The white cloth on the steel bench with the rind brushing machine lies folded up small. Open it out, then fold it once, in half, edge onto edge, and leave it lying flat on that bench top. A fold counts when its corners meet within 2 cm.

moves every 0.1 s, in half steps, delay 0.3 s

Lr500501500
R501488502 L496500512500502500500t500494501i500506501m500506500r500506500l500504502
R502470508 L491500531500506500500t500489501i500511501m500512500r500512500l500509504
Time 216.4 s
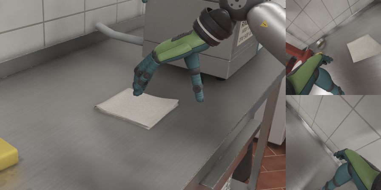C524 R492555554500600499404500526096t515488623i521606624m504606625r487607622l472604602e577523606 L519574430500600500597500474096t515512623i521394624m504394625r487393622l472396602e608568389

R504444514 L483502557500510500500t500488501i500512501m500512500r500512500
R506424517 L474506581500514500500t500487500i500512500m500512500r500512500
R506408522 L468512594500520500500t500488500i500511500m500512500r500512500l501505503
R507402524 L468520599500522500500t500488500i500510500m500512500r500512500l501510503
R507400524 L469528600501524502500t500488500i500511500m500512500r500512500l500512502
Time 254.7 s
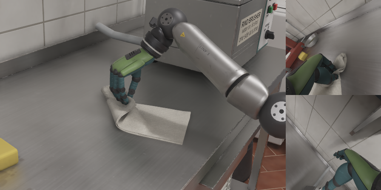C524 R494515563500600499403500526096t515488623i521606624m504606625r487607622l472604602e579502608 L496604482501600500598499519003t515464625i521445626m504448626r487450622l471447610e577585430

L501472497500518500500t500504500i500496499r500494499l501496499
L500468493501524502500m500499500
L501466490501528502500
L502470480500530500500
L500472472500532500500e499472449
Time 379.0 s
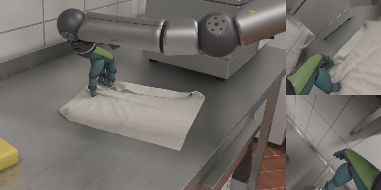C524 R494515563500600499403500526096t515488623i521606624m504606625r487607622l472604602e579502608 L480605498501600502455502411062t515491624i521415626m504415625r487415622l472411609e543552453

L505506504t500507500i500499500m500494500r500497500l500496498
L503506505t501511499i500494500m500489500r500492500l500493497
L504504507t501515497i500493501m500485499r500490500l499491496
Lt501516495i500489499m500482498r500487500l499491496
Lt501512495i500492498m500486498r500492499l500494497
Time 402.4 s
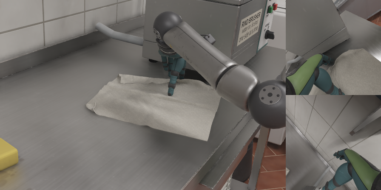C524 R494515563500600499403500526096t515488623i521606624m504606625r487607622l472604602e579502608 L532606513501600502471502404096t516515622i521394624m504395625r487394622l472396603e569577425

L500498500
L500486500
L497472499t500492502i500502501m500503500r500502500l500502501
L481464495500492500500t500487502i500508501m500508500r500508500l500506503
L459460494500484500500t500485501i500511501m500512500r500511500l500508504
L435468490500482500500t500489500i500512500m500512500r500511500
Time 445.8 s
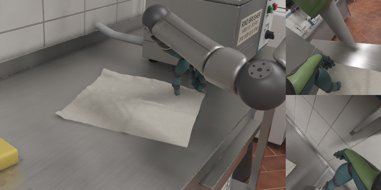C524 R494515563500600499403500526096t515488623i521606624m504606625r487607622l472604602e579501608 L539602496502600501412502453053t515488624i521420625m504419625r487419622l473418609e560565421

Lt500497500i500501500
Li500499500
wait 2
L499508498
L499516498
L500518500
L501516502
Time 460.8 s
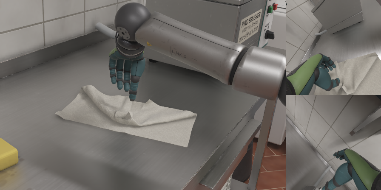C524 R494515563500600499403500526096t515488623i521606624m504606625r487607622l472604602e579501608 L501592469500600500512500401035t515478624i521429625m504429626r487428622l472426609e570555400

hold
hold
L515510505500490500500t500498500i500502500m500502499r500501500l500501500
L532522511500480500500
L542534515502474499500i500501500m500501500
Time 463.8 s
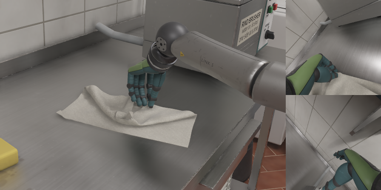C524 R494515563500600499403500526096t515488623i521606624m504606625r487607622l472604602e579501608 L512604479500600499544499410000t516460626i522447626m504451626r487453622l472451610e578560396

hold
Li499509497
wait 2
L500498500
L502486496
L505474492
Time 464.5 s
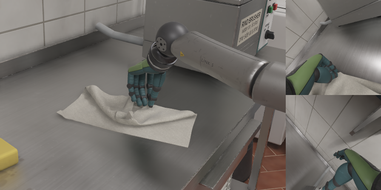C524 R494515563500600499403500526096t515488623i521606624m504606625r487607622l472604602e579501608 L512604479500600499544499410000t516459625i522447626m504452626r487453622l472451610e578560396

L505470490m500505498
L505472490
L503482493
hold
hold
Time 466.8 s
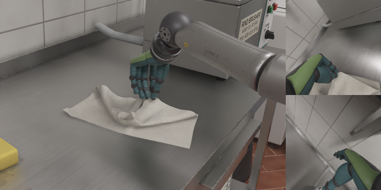C524 R494515563500600500403500526096t515488623i521606624m504606625r487607622l472604602e579501608 L513599477500600500544500410000t516459625i522447626m504452626r487453622l472451610e579556393

L494514518
L496508509t500493497i499503498m500498499r500494500l499495500
Lt499507499i500491499m500485501r500487500l498483501
Lt499516500i500485500m500481500r499480500l500479500
Lt500519500i500483500m501486499r500486500
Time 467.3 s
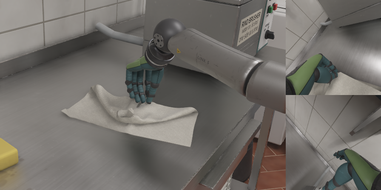C524 R494515563500600500403500526096t515488623i521606624m504606625r487607622l472604602e579501608 L511604482501600499544499410000t516459625i521447626m504452626r487453622l472451610e577561398

Lt500512500i500490500m500490499r501491500
Lm500495500r501495500l501496499
hold
hold
hold
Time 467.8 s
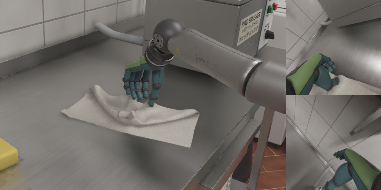C524 R494515563500600499403500526096t515488623i521606624m504606625r487607622l472604602e579501608 L511604482501600499544499410030t515476624i521430626m504432625r488432622l472430610e576562399

L500498500
hold
L498494501
L498486501
L500474500
L501466497
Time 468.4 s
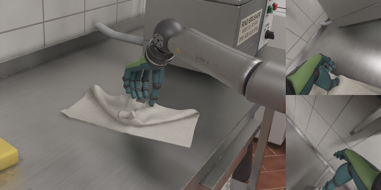C524 R494515563500600499403500526096t515488623i521606624m504606625r487607622l472604602e579501608 L511603482501600499544499410032t515477624i521430626m504430625r488430622l472427609e576561399

L500464493
L502466485
L503470477
L501480483
hold
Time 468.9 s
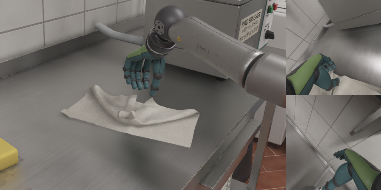C524 R494515563500600499403500526096t515488623i521606624m504606625r487607622l472604602e579501608 L511596481500600499544499410032t515477624i521430626m504430625r488430622l472427609e575559398

hold
hold
L504514502500498500500
L508528505500496500500
L509538504500496500500
L507538503500496500500
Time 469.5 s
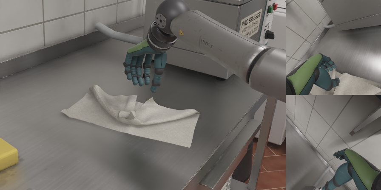C524 R494515563500600499403500526096t515488623i521606624m504606625r487607622l472604602e579501608 L511592478500600499544499410032t515477624i521430626m504430625r488430622l472427609e576556395

L504530502
L501520502
L500514500
L500512500
hold
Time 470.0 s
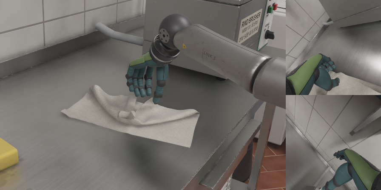C524 R494515563500600499403500526096t515488623i521606624m504606625r487607622l472604602e579501608 L513601479501600499547499412032t515477624i521430626m504430625r488430622l472427609e578559395

L500502500
Lt500497500i500503500m500503500r500504500l500503500
Lt500495500i500506500m500505500r500506500l500505500
Lm500505500r500506500l500505500
Lt500496500i500506500m500505500r500506500l500505500
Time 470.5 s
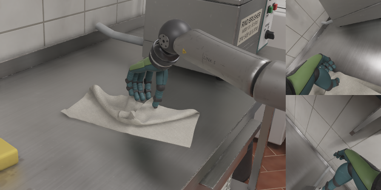C524 R494515563500600499403500526096t515488623i521606624m504606625r487607622l472604602e579501608 L513603479501600499547499412032t515477624i521430626m504430625r488430622l472427609e579560396

Lt500497500i500506500m500505500r500506500l500505500
Lt500497500i500506500m500506500r500506500l500505500
Lt500496501i500506500m500506500r500506499l500505500
Lt500496500i500506500m500506500r500506499l500505500
Lt500495500i500506500m500506500r500505500l500505500
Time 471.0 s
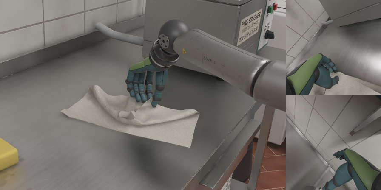C524 R494515563500600499403500526096t515488623i521606624m504606625r487607622l472604602e579501608 L513603479501600499547499412018t515471624i521438626m504438626r488439622l472435609e579560396

Lt500494500i500507500m500506500r500504500l501505500
Li500507499m500506500r500505500l501505500
Lt500495500i500506499m500506500r500505500l500505500
Lt500494500r500504500l500505500
Lt500492499m500503499l500505500
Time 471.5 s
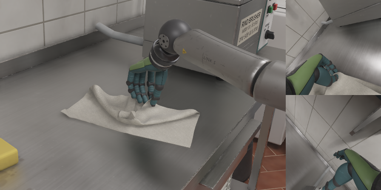C524 R494515563500600499403500526096t515488623i521606624m504606625r487607622l472604602e579501608 L513603479501600499547499412002t515464625i521447626m504447626r488447622l472443609e579560396

Lt500494498i499504499
Lt501489496i499506498m501504498
Lt501485495i498508497
Lt501484495i499509497m501505498
hold
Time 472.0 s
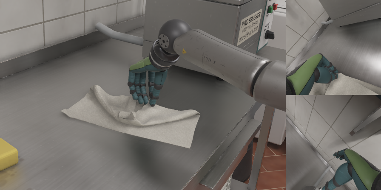C524 R494515563500600499403500526096t515488623i521606624m504606625r487607622l472604602e579501608 L513603479501600499547499412000t515462626i522450625m504452626r488453622l472451609e579560396

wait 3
L502498499
L502490496
L504480491
L504474488
L505476490
L504486495
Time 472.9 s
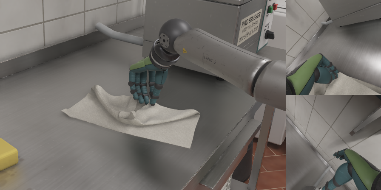C524 R494515563500600499403500526096t515488623i521606624m504606625r487607622l472604602e579501608 L513602479501600499547499412000t515461625i523451625m505452626r488453622l472451609e579559395

hold
hold
hold
L506492482501500502500
L513482464505502504500
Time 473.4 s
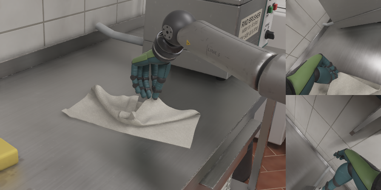C524 R494515563500600499403500526096t515488623i521606624m504606625r487607622l472604602e579501608 L514598477501600499547499412000t515461625i523451625m505453626r488453622l472451609e579557393

L523472442509504504500e541430440
L531470428510504505500
L534478421510504505500
L534490425511504503500
L531502432509506504500
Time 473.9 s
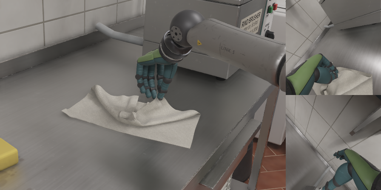C524 R494515563500600499403500526096t515488623i521606624m504606625r487607622l472604602e579501608 L518593468498600503545504411000t515461625i523451625m505453626r488453622l472451609e584549386

L528514439508506505500e505360492
L524522439508502505500e513418499
L519528442509502504500e520468495
L518536456507504503500e516498495
L516538472507504503500
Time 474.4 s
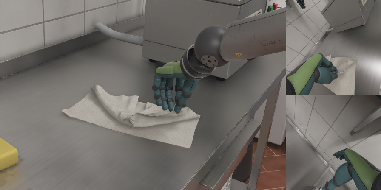C524 R494515563500600499404500526096t515488623i521606624m504606625r487607622l472604602e579502608 L527593450494599512541513410000t515461625i523451625m505453626r488453622l472451609e593511375

L510530482
L505518490
hold
hold
L501500502
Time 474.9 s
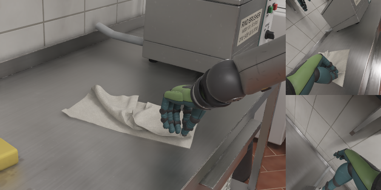C524 R494515563500600499403500526096t515488623i521606624m504606625r487607622l472604602e579501608 L530601441492598518539520410000t515461625i523451625m505453626r488453622l472451609e596508374

hold
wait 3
Le508510498
hold
Le508512498
hold
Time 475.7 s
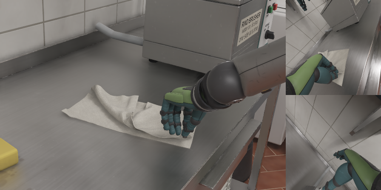C524 R494515563500600499403500526096t515488623i521606624m504606625r487607622l472604602e579501608 L530601441492598518539520410000t515461625i523451625m505453626r488453622l472451609e596508374

L498498501
L501500502500502500500e506510499
Le508514498
hold
hold
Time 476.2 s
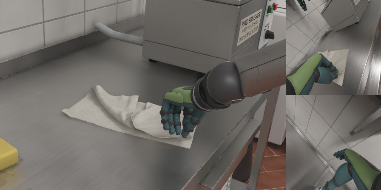C524 R494515563500600499403500526096t515488623i521606624m504606625r487607622l472604602e579501608 L530601441492598518539520410000t515461625i523451625m505453626r488453622l472451609e598511373

Le506508499
hold
L497498499
Le506508499
L499498498t501491496i498503498m499499498r499496501l499496501
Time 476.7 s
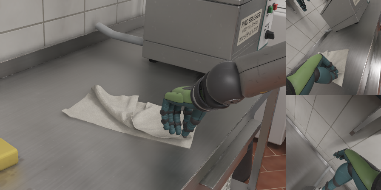C524 R494515563500600499403500526096t515488623i521606624m504606625r487607622l472604602e579501608 L531602441492598518539520410000t515461625i523451625m505453626r488453622l472451609e599513373

L499494498t500504499i499490501m499485501r499486501l498489501
L502496496t500516500i499481501m500478500r499475502l499477501
Lt501519500i499479500r500482500l500482500
L501496497t500514500m500488499r501492498
L501496497r501496498l502494499
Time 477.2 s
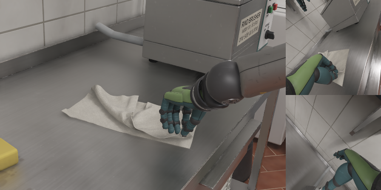C524 R494515563500600499403500526096t515488623i521606624m504606625r487607622l472604602e579501608 L530601440492598519539520410000t514461624i522448625m504448626r487447622l471447610e600514372

L501484497500492500500t500501500
L502468499499482498500
L502464499498474497500
L501466502499468494500
L496476509499468494500
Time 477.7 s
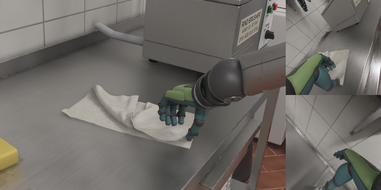C524 R494515563500600499403500526096t515488623i521606624m504606625r487607622l472604602e579501608 L531599440491598519541521411036t515479624i521428625m504428625r487428621l472426610e602513372

L491486517500468496500
L489492525501472497500
L488492531501476497500
L487492533500478496500
L486494534500476496500
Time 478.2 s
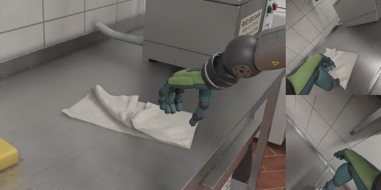C524 R494515563500600499403500526096t515488623i521606624m504606625r487607622l472604602e579501608 L530592441491599514564516425036t515479624i521427625m504427625r487427621l473425609e606508371

L477496544498472497500
L472496554497466495500
L468496555499462494500
L470498551500462496500
L472500547498462497500
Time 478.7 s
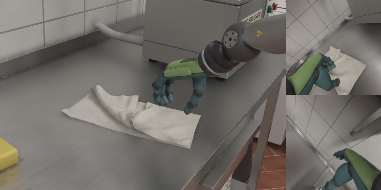C524 R494515563500600500403500526096t515488623i521606624m504606625r487607622l472604602e579501608 L526591450492599511580513442036t515478624i521427625m504427625r487427621l473425609e600512372

L474500546497462495500e428536536
L475502543497464495500
L473500544497462495500
L476504545499462494500
L475504543499464494500
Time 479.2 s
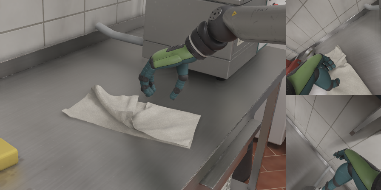C524 R494515563500600500403500526096t515488623i521606624m504606625r487607622l472604602e579501608 L518590463493600506596508473036t515478624i521427625m504427625r487427621l473425609e582523380

L473506544497464495500
L472508543497464495500
L472508543497464495500
L473508540497464495500
L474508539498466497500e454518570
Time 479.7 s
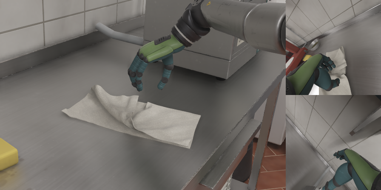C524 R494515563500600500403500526096t515488623i521606624m504606625r487607622l472604602e579501608 L511591475497600503600503507036t515478624i521427625m504427625r487427621l473425609e564533395

L480508533498472497500
L488506519499484498500
hold
hold
hold
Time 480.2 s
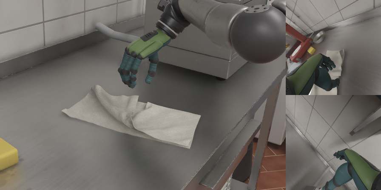C524 R494515563500600500403500526096t515488623i521606624m504606625r487607622l472604602e579501608 L504593485501600500593499538036t515478624i521427625m504427625r487427621l473425609e551539413

L498514497
L496526493
L494534494
L496532498
L499526498
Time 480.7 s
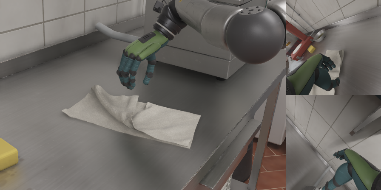C524 R494515563500600499403500526096t515488623i521606624m504606625r487607622l472604602e579501608 L503596486501600500592499540036t515478624i521427625m504427625r487427621l473425609e550540414

L500518500
L500512500
L500512500
hold
hold
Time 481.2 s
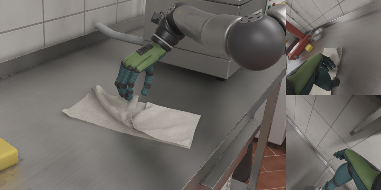C524 R494515563500600499403500526096t515488623i521606624m504606625r487607622l472604602e579501608 L503602485501600500592499540036t515478624i521427625m504427625r487427621l473425609e551543414

Lt500496500i500503500m500503500r500502500l500502500
Lt500494500i500505500m500505500r500505500l500504500
Li500505500m500505500l500504500
Lt500495500i500505500m500505500r500504500l500504500
Lt500496500i500505500m500505500r500504500l500505500
Lt500496500i500505500m500505500r500504500l500505500
